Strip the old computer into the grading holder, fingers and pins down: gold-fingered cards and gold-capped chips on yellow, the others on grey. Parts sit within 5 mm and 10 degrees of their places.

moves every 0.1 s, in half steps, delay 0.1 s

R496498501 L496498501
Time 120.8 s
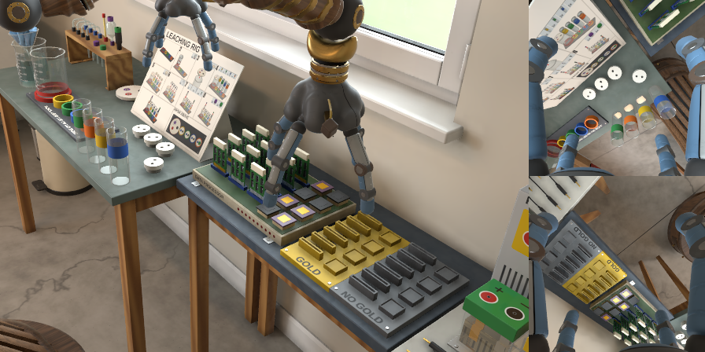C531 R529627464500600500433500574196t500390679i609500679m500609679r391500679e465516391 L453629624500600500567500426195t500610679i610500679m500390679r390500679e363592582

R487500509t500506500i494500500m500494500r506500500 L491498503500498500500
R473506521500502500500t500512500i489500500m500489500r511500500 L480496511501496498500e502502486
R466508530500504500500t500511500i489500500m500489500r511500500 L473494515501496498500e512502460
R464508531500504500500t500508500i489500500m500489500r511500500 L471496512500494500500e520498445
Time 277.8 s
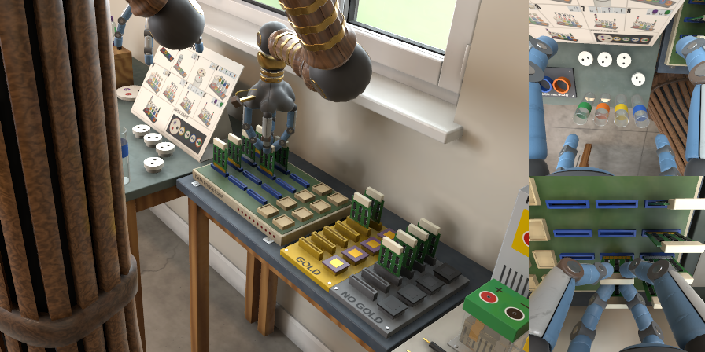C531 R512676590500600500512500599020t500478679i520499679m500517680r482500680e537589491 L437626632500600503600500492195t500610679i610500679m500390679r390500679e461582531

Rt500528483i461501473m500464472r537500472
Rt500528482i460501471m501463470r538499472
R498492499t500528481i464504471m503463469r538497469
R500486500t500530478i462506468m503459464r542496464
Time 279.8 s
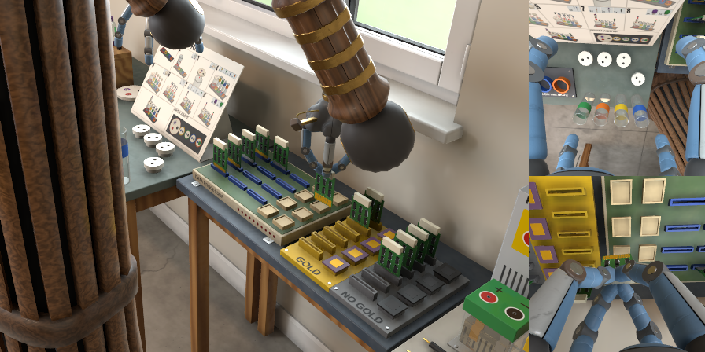C531 R550670542500600501515499599007t500487675i511495675m497513677r487505676e547595435 L437626632500600503600500492195t500610679i610500679m500390679r390500679e461582532

R551510430t499530476i461517464r545487457e511486446
R532522454t498530476m505455458
R516524477498500499500t498530476i461518464
R505512491t498530476r546486457
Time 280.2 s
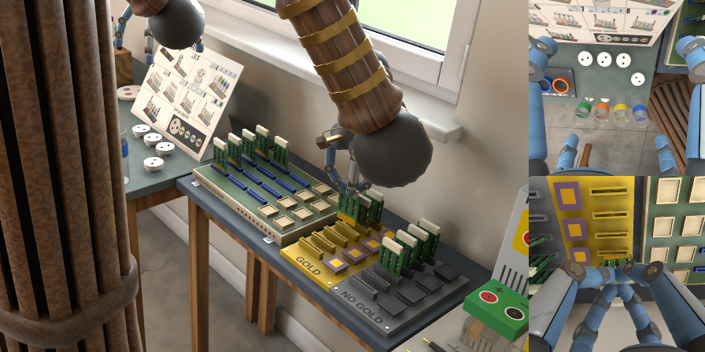C531 R559673530500600500516500599007t500487675i511495675m497513677r487505676e548593426 L437625631500600503600500492195t500610679i610500679m500390679r390500679e461582532

Rt498530476i461519464
Rt498530476i461520463
Rt498530476r546485456
Rt498530476i461521463
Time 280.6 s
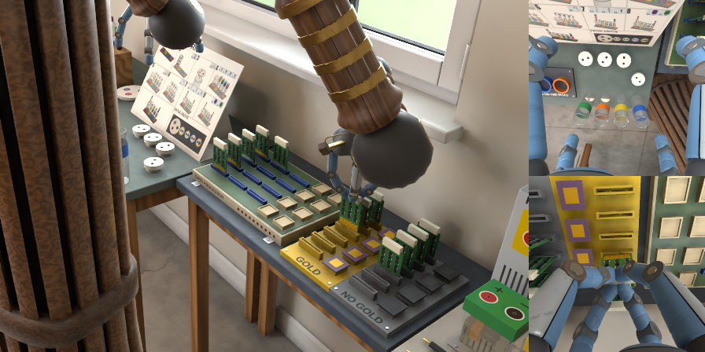C531 R560675529500600500516500599007t500487675i511496675m497513677r487505676e548593426 L437626632500600503600500492195t500610679i610500679m500390679r390500679e461582532

Rt498530476r546484456
Rt498530477i461522464
Rt497530476i461523463
R496496500t497530476r546483455
Rt497530476
Rt497530476
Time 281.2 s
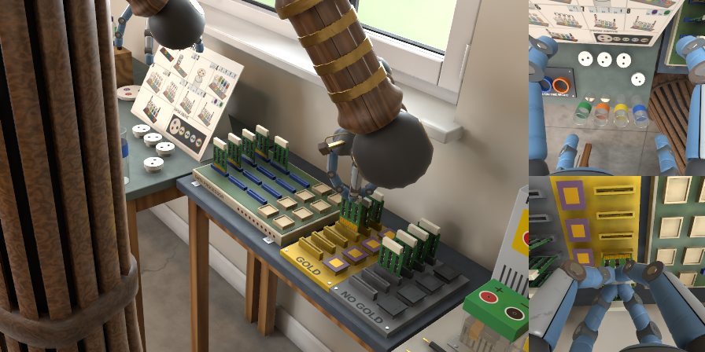C531 R560674529500600500516500599007t500487675i511496675m497513677r487505676e548593426 L437626632500600503600500492195t500610679i610500679m500390679r390500679e461582532

Rt497530476m506455457r546482455
R499498497501504503500t497530476m506455458
R501500498502508504500t497530476
R501504498t497530476
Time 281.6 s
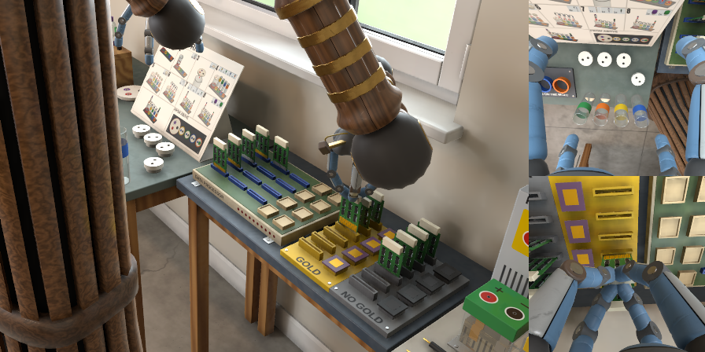C531 R560674529499600500518500598007t500487675i511496675m497513677r487504676e547593426 L437626632500600503600500492195t500610679i610500679m500390679r390500679e461582531

R498510499t497530476r546481455
R497516498t496530476
R497520498t496530476
R498518499t496530476r546480454
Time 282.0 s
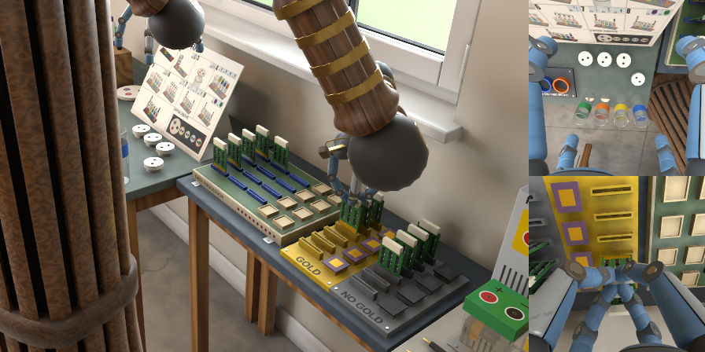C531 R560678529498600501519499598007t500487675i511496675m497513677r487504676e546594425 L437626632500600503600500492195t500610679i610500679m500390679r390500679e461582532

R497512501t496530476
R497506501t496530476m507455458
Rt496530476
Rt496530476r547479454
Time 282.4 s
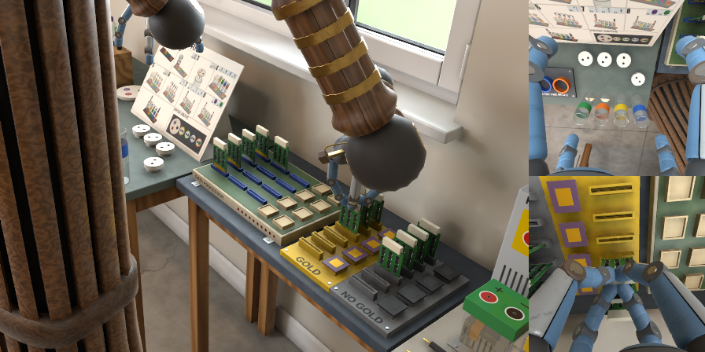C531 R560680529498600501519499598007t500487675i511495675m497513677r487504676e546594426 L437625632500600503600500492195t500610679i610500679m500390679r390500679e461582531

Rt496530476
Rt497525481i463515468m504461468r545486458
R497500498500500500500t499510494i485506490m503483490r519495488
Rt500499500i501500500m500500501r500500501
Rt500499500m500501500r499500500
Rt500499499i501501499m500501499r499499499
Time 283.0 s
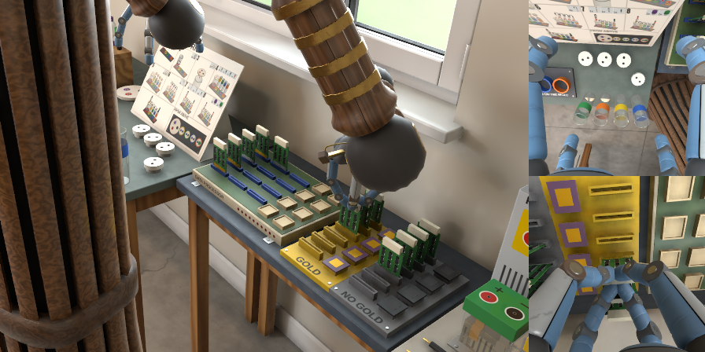C531 R560680529498600501519499598010t500485676i511495675m497514677r486505677e546595426 L437626632500600503600500492195t500610679i610500679m500390679r390500679e461582532

R498502499t500499499i502501499m500501498r499499498
Rt500498499i503501500m500502499r498499499
Rt500499500r498499500
R496496500t500499500i503501501r498499500
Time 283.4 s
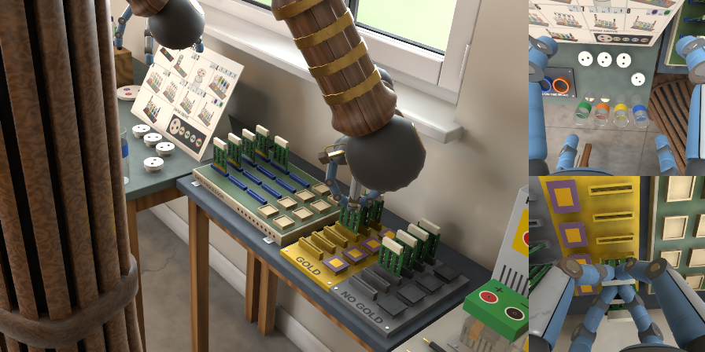C531 R560680529498600501519499598016t500483675i514495675m497517677r483505676e546595426 L437626632500600503600500492195t500610679i610500679m500390679r390500679e461582532

R495478501t500495502i507503502m502506501r492497501
R493460508t500494503i508503503r493496502
R481460533i507503503m502506502
R464472560500498500500t500497501i505502502
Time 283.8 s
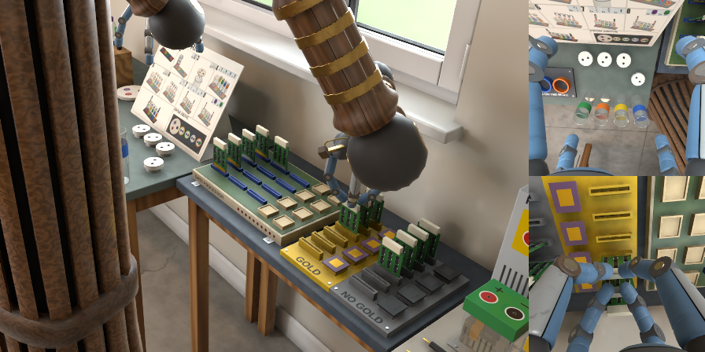C531 R560676530498600501519499598025t500478677i521498677m498522677r477502677e546594426 L437625632500600503600500492195t500610679i610500679m500390679r390500679e461582531

R451484578m501502501r499499501
R448490588499498497500
R448492588499496497500m501501500
R448492583501496498500t500499501
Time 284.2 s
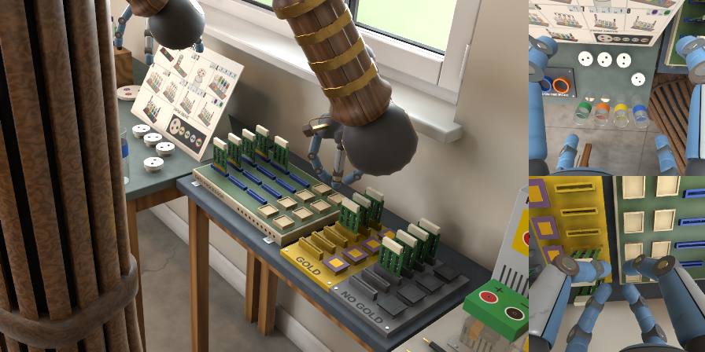C531 R551672546498600500518500598031t500475678i525499679m499525679r475500679e546596442 L437626632500600503600500492195t500610679i610500679m500390679r390500679e461582532

R449492581
R452492581503496499500e506482587
R451492583501496498500e511474591
R452490585501496498500e505474594
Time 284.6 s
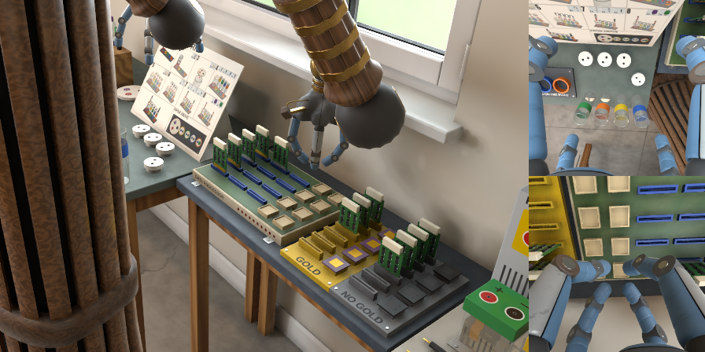C531 R539670567499600499515501599032t500474679i525499679m500526679r475500679e547592466 L437625632500600504600500492195t500610679i610500679m500390679r390500679e461582531

R451492587e495472595
R450492589503498499500e488468598
R449498586503498499500e480468595
R456508578504498498500e476470588
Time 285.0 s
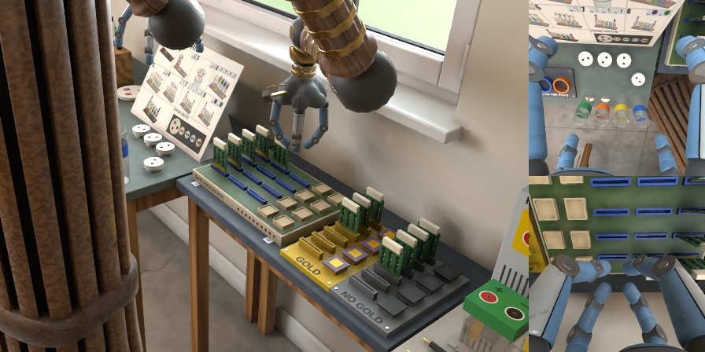C531 R528669587500600499513501599032t500474679i525499679m500526679r475500679e544586488 L437626632500600504600500492195t500610679i610500679m500390679r390500679e461582531

R465520558
R483534529
R497532510
hold
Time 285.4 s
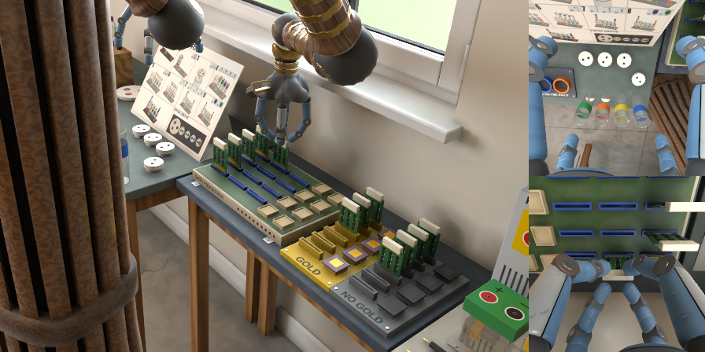C531 R521674598500600499512501599032t500474679i525499679m500526679r475500679e540583497 L436626632500600503600500492195t500610679i610500679m500390679r390500679e461582531

hold
hold
R501500498
Rt500506500i495501500m500495500r505500500
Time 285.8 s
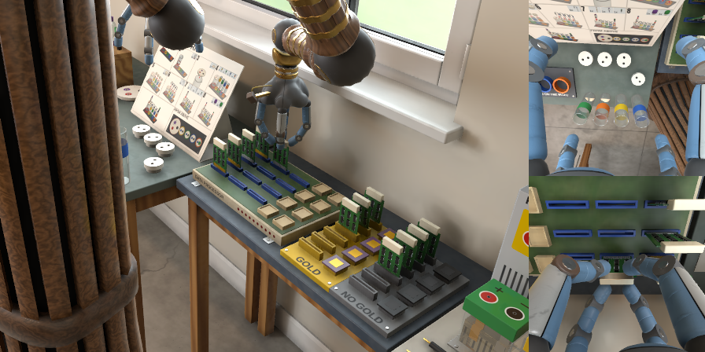C531 R521676598500600500512500599032t500474679i525499679m500526679r475500679e539584497 L437626632500600503600500492195t500610679i610500679m500390679r390500679e461582531

hold
Rt500506500i495500500m500495500r506500500
Rt500506500i495500500m500495500r506500500
Rt500501500i495500500m500495500r506500500
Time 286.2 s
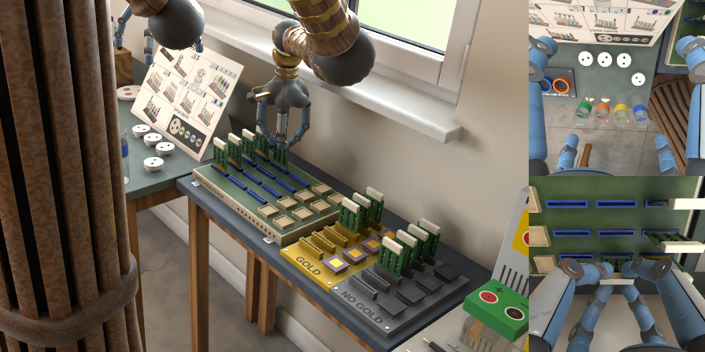C531 R522677598500600500512500599023t500479680i521500679m500521679r479500679e539584497 L437626632500600503600500492195t500610679i610500679m500390679r390500679e461582531

R498498499t500500499i499500500m500495500r506500500
Rt500508496i491500496m500492496r509500495
Rt500523487i471500482m500473482r528499481
Rt500532480i460501470m500462470r539499469
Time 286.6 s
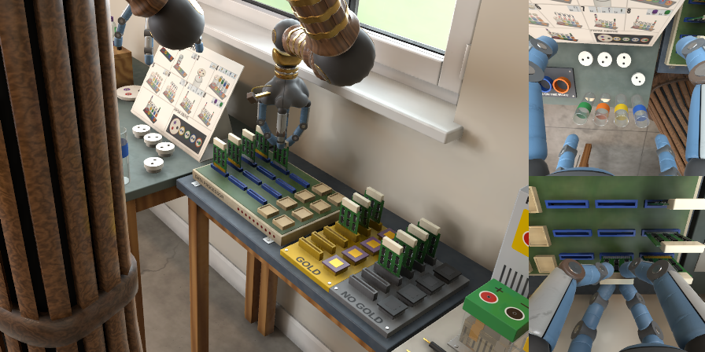C531 R522676598500600500512500599018t500481679i519499680m500517679r483501680e539584497 L437626632500600503600500492195t500610679i610500679m500390679r390500679e461582531

Rt500531479i462502469m502463470r539497468
R500492500t500532476i463505468m504459465r542496463
R500484500t500534473i460505464m504456460r546495458
R499474502t500536472i458505462m504454458r547494456
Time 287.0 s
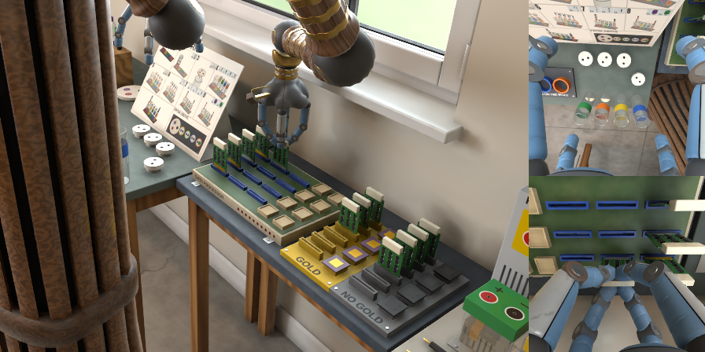C531 R521677597500600500513500599010t500485678i512497676m497514677r486503677e539584497 L437626632500600503600500492195t500610679i610500679m500390679r390500679e461582531

R498468499i459506463
R503468488t500533475i460507465m504456461r545492459
R512462468t500528480i466508473m503461469r539491467
R522462443t499526482i468509476m503464472r537490470e529510447
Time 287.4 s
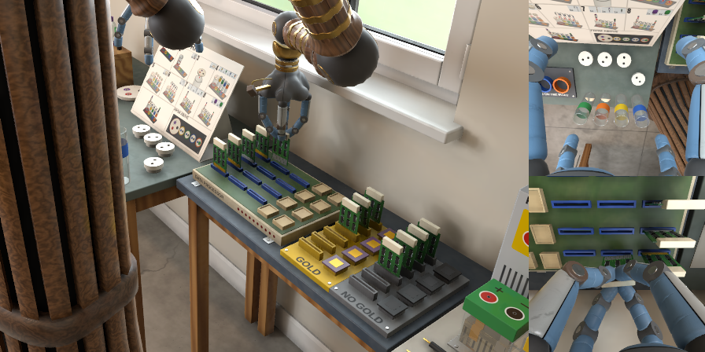C531 R522671597500600500512500599009t500486677i512496676m498514677r487505677e541584495 L436626632500600503600500492195t500610679i610500679m500390679r390500679e461582531

R532470419t499530478i464509470m503460466r541490464e531520425
R538476404t499533474i460509464m503456460r545490458e523526411
R539480402t499535473i458510462m503454458r547490456e516526410
R538480404t499535473r547489456e503528413
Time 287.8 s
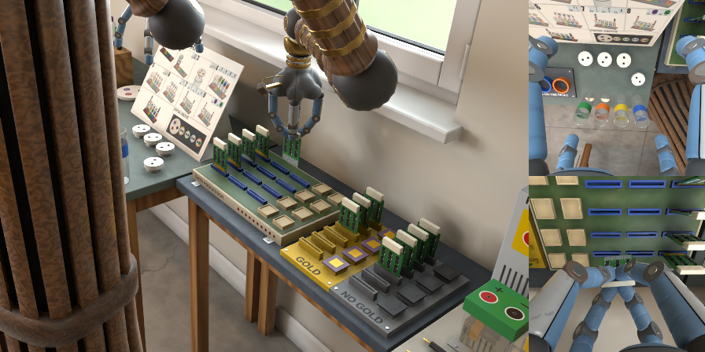C531 R529664581501600501512499599009t500486677i512496676m498514677r487504677e547589477 L437626632500600503600500492195t500610679i610500679m500390679r390500679e461582531

R536482408497502501500t499534473e492528416
R537482410t499534473i459511462r547488455e500514421
R537480410e535488425
R535480409496502500500e551472426
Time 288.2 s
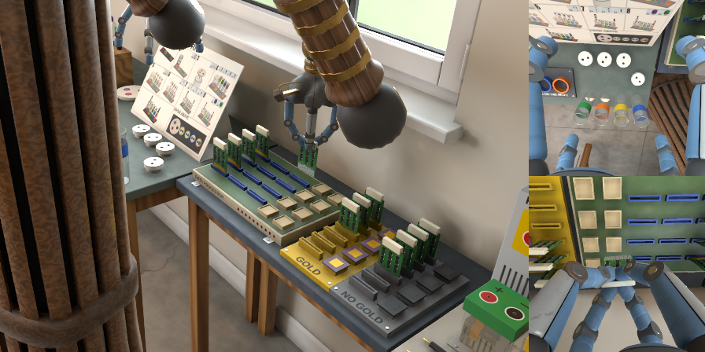C531 R537659561500600502513498599009t500486677i512496676m498514676r487504677e546595456 L437626632500600503600500492195t500610679i610500679m500390679r390500679e461582531

R540482405t499534473i459512463m504454458r547487455e536478419
R540482401497502501500e519486413
R539488400t499534473i459513463r547486455e510486408
R540496398497502501500t499534473i459514463e508480409
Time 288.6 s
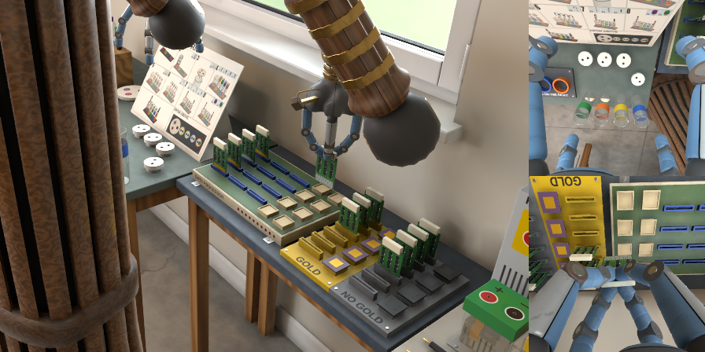C531 R547655537501600501514498599009t500486677i512496676m498514676r487504677e554590429 L437626632500600503600500492195t500610679i610500679m500390679r390500679e461582532

R541500399t499534473r547485455
R541502399t499534472i459515462r547485454
R540502401497502501500t499535472r547484454
R540504401t499535472i459516462
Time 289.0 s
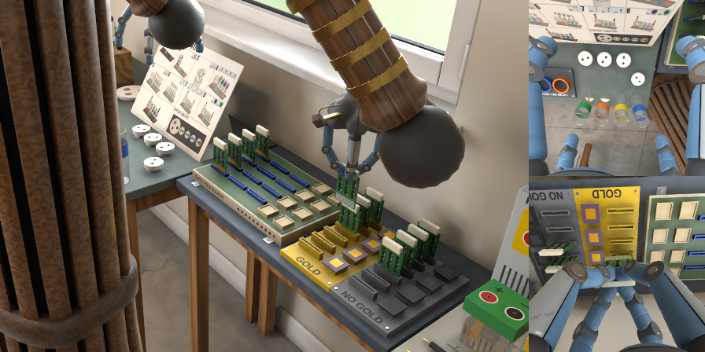C531 R555655518501600501515499599009t500486677i512496676m498514676r487504677e554585413 L437626631500600503600500492195t500610679i610500679m500390679r390500679e461582532

R538514404t498534473
R535530409t498531477i464517469m505458464r543482461e502458427
R530552422499502502500t498526482i470519476m505464472r537480468e530438446
R525568434t498527481i469520475m506463471r538479467e553424469
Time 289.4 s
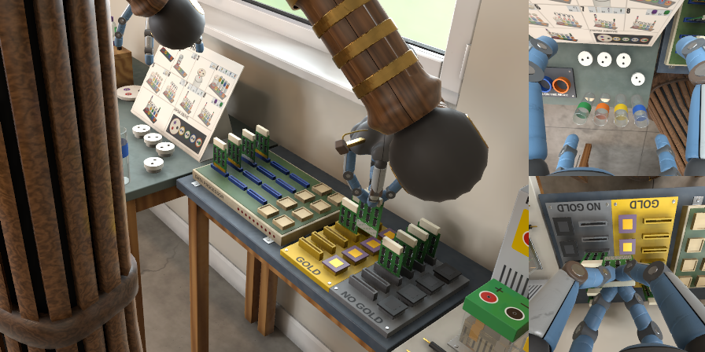C531 R564659496501600501516499599009t500486677i512497676m498514677r487504677e553577393 L437626631500600503600500492195t500610679i610500679m500390679r390500679e461582532

R519566453t498530477i465519470m505459465r542480461e549442492
R510554476t498534474i461518465m505456460r546481456e523478504
R502530489t498535472i459518462m505454457r547482453
Rt498535472m506454457r547481453
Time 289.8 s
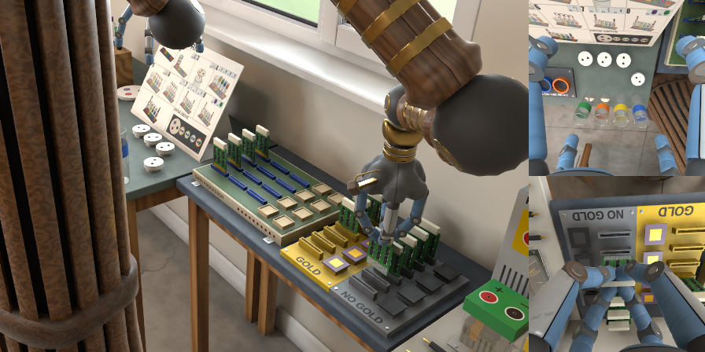C531 R569674486500600500517500599009t500486677i512497676m498514676r487504677e561565389 L437626632500600503600500492195t500610679i610500679m500390679r390500679e461581532

Rt498533474i461519465m506456460r546480455
Rt498529479i467521472m506461468r541478463
Rt498525482i472521477m507466473r536479469
R498502499498500499500t498525482
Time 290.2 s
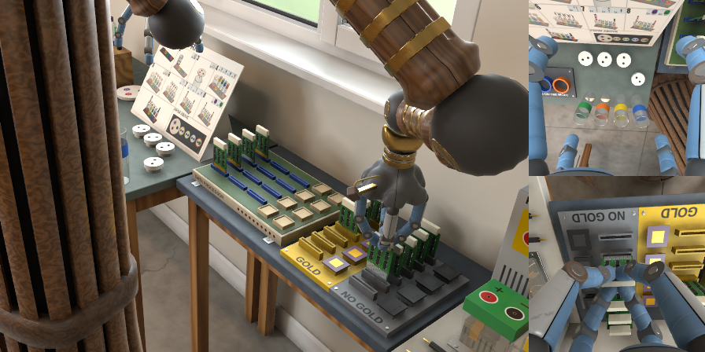C531 R569674485500600500517500599009t500486677i512497676m498514677r487504677e561565389 L437626632500600503600500492195t500610679i610500679m500390679r390500679e461581532

R497506501497500498500t498526482
R497510501t498526482i471521477m507465473
R498512499t498526482
R498516499t498526482
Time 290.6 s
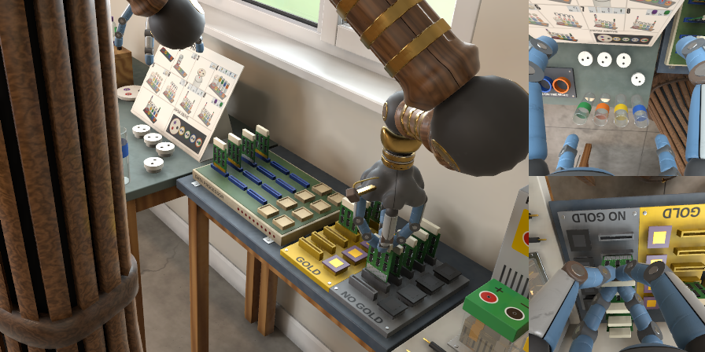C531 R569676486500600499517501599009t500486678i513497676m498514677r486503677e561566390 L437626632500600503600500492195t500610679i610500679m500390679r390500679e461581532

R497518498t497526482m508465473
R497518498t497526482
R498514499500502500500t497526482
R497506501t497526482
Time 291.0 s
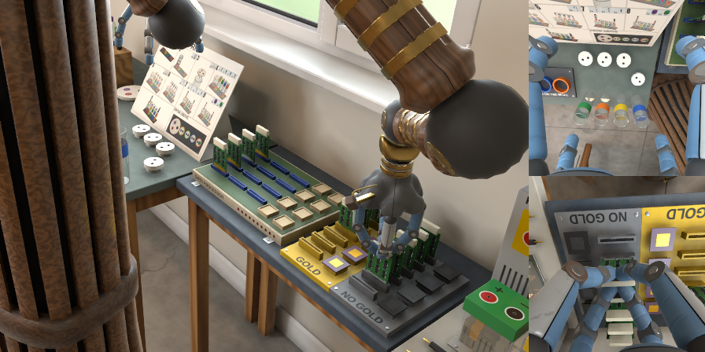C531 R569681485500600499517501599009t500486678i513497676m498514677r486503677e560568391 L437626632500600503600500492195t500610679i610500679m500390679r390500679e461581532

R497500501500500500500t497526482
Rt497529479i467522473m508461468r540479464
Rt497532475i463521467m508457462r544480458
Rt497535471i459520462m507454456r548481452
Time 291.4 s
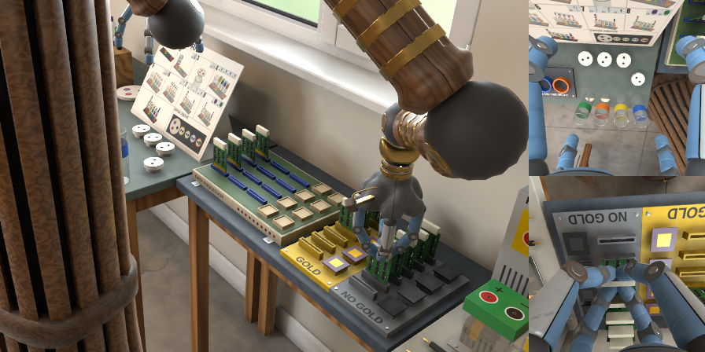C531 R569681485500600499517501598009t500486677i512497676m498514677r487503677e560568391 L437626632500600503600500492195t500610679i610500679m500390679r390500679e461581532

Rt498528480i465515471m506462469r542485462
Rt499510495i488504493m503486492r515493491
Rt500499500i501500500m500501500r499500500
Rt500499500i501501500m500501500r499500500
Rt500498500i502501500m500501500r499499500
Ri502501500m501501500r499499500
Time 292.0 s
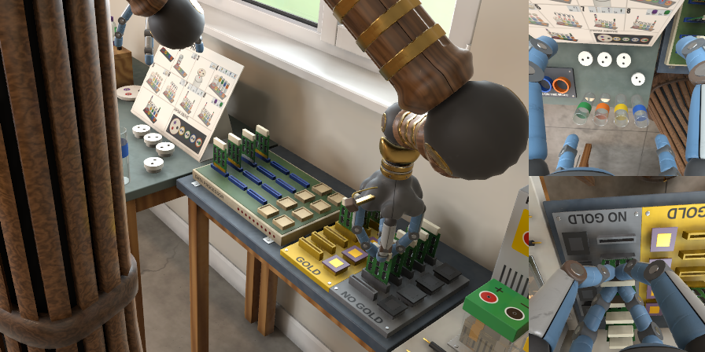C531 R569681486500600499517501598014t500483678i514496676m497517677r484505678e560568391 L437626632500600503600500492195t500610679i610500679m500390679r390500679e461581532

Rt500494500i507502501m501505500r494498500
Rt500493500i510504502m502508501r492496500
Rt500493500i511505502m503510501r491495500
Rt500497501i505502502m503511503r496497501
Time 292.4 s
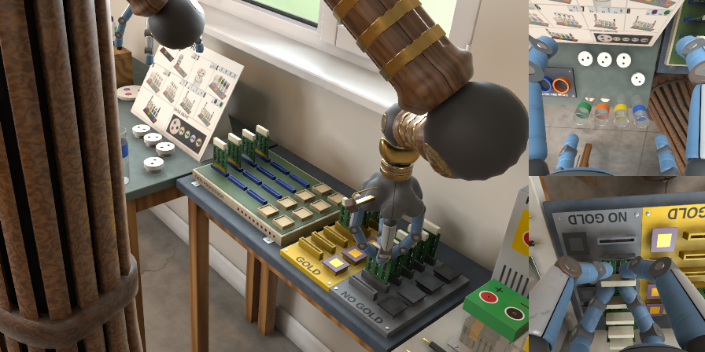C531 R569681485500600499517501598025t500476678i523500678m500520676r477501678e560569391 L437626631500600503600500492195t500610679i610500679m500390679r390500679e461581532

R497496501t500498501i503500501m502512503r497499501
R496476502r499500501
R490456508m500506502
R470458531m499498500
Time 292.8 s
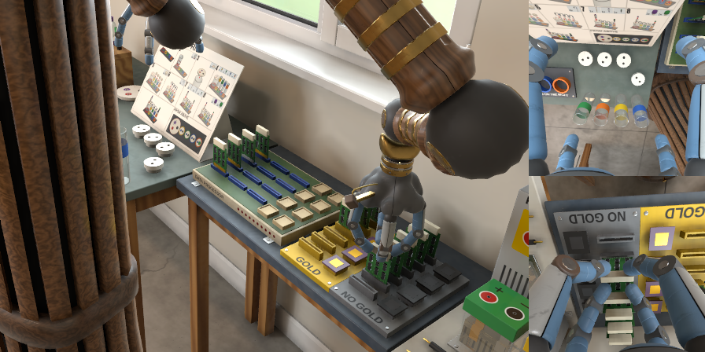C531 R568676486500600499517501598038t500474679i526500679m502532679r474500679e561567391 L437626632500600503600500492195t500610679i610500679m500390679r390500679e461581532

R451470555m499495500
R439482571m499494499
R432492578500498500500
R429496581
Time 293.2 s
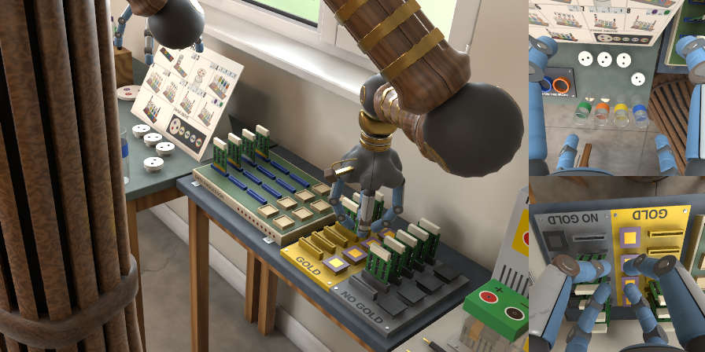C531 R556672501500600499517501599033t500474679i526500679m501527679r474500679e562574402 L437626632500600503600500492195t500610679i610500679m500390679r390500679e461581532

R430496579
R431496577
R430494579500498500500
R430494579
